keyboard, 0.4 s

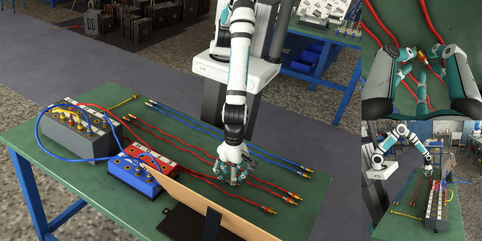R 226 758 772, 12 99 -4, -92 12 37, 42, tips 0 -29 146, 28 -9 146, 17 24 147, -17 24 147, -28 -9 147. Base. Camera 798, 4 57 82, 100 -6 0

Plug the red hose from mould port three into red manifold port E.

> f13 s1 x1
